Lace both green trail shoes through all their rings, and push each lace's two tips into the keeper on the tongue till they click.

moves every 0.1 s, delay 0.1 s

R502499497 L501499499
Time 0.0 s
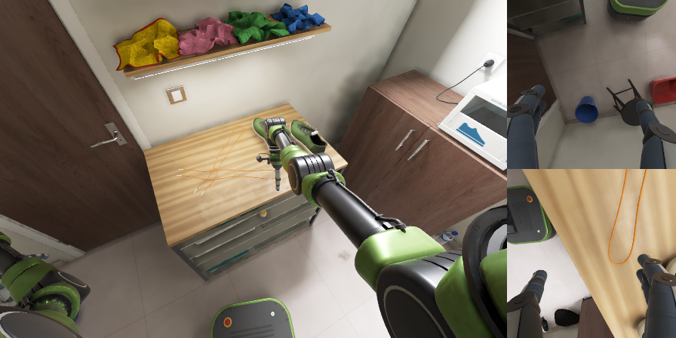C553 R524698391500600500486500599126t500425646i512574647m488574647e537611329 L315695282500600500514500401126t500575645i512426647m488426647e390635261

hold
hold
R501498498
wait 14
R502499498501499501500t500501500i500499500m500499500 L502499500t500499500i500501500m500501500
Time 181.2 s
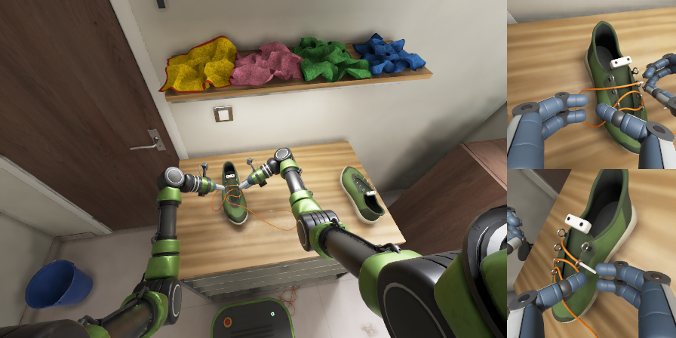C553 R487701376440580506561540569010t500486630i512513631m488513631e544640302 L456692369521584550597488479010t500514630i512487630m488487631e440653259

L480522480523499472500
L485518484518499479500
R500500499 L491511490511499487500
L496505494506500493500
hold
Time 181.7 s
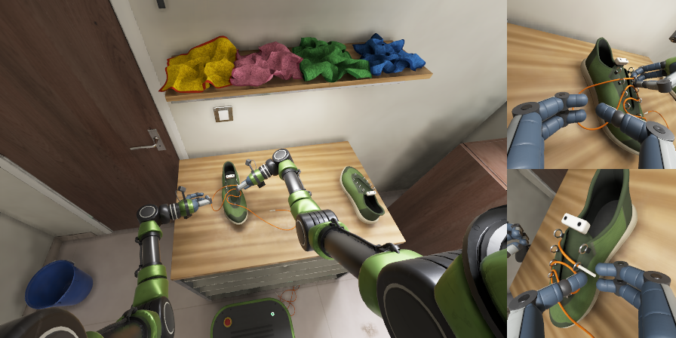C553 R486703376441580507562539568010t500486630i512513631m488513631e544640302 L448699362547552571587460472010t500514630i512487630m488487631e437655249

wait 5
L501500499
hold
hold
Rt500505500i500495500m500495500 L501499499
hold
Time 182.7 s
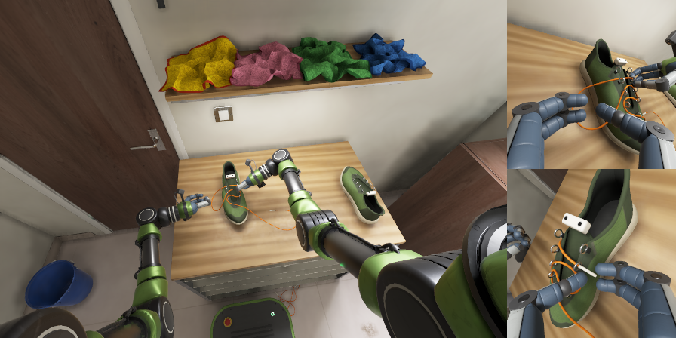C553 R486703376441580507562539568010t500486630i512513631m488513631e544640302 L448700362548549572586458471010t500514630i512487630m488487631e437655250

Rt500505500i500495500m500495500
Rt500505500i500495500m500495500
Rt500501499i500499499m500499499
Rt500503498i500497499m500497499
Rt500507495i500495497m500495497
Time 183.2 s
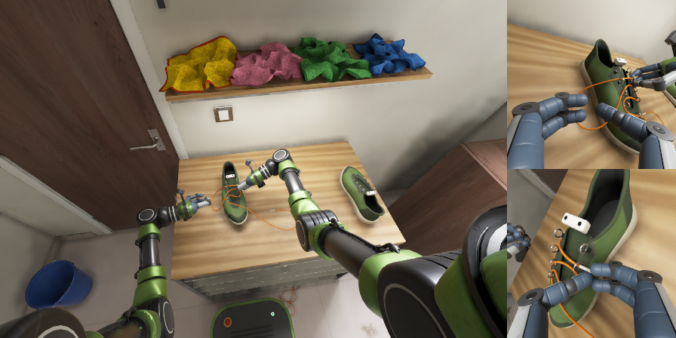C553 R486703376441580507562539568000t500493630i512507631m488506631e544640302 L448700362548549572586458471010t500514630i512487630m488487631e437655250

Rt500510494i500492496m500492496
hold
Rt500504498i500495498m500496498
Rt500502500i500497499m500499500
Rt500500501i500499499m500500501
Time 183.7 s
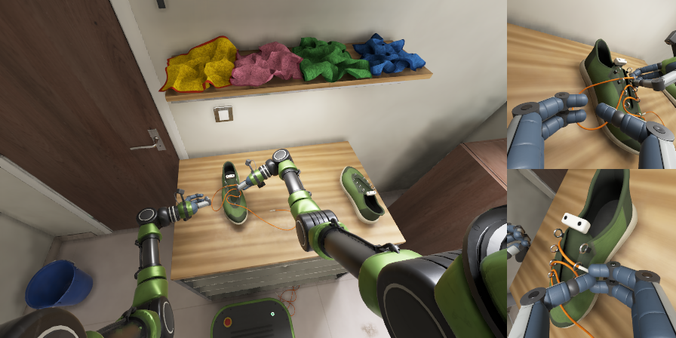C553 R486703376441580507562539568000t500497627i512505630m488503629e544640302 L448700362548549572586458471010t500514630i512487630m488487631e437655250

Ri500499499
hold
R502499499t500501500i500498499m500498499
R506498500
R513496500
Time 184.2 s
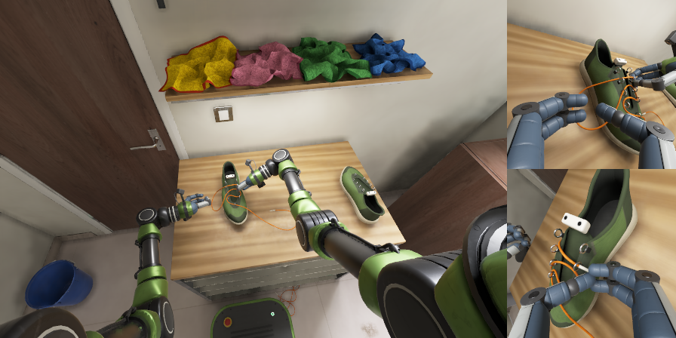C553 R486703376441580507562539568000t500496628i512505630m488504630e544640302 L448700362548549572586458471010t500514630i512487630m488487631e437655250

R521494500
R527493499
R528493499
R523495498
R514496499
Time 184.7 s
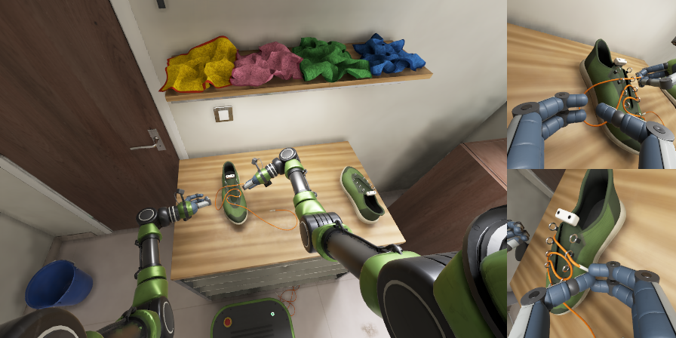C553 R494701377441580508562539568000t500496628i512505631m488504630e547641301 L448700362548549572586458471010t500514630i512487630m488487631e437655250

R507498499
hold
hold
hold
R511500493501501496500
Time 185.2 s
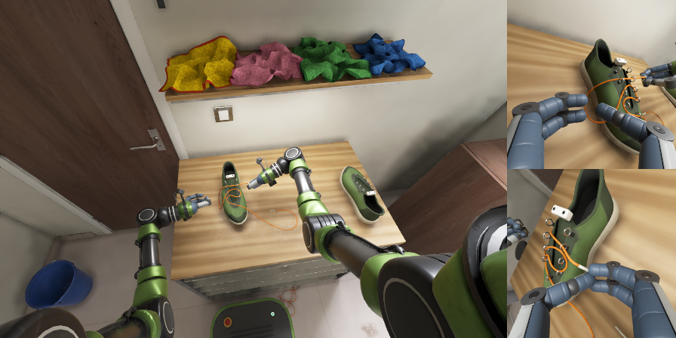C553 R497700377441580507562539568000t500496628i512505631m488504630e548641301 L448700362548549572586458471010t500514630i512487630m488487631e437655250

R524501488501503492500
R542504479502505486500
R558505471503506481500
R571507465504508477500
R579507462505509474500
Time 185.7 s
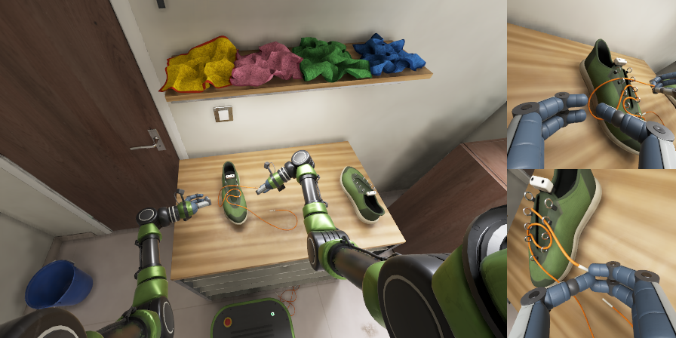C553 R511702370455588512570527566000t500496628i512505631m488504630e551647291 L448700362548549572586458471010t500514630i512487630m488487631e437655249

R582508461506510472500
R583509460506510472500
R581509461507510473500
R576508463507510475500
R563507470506508479500
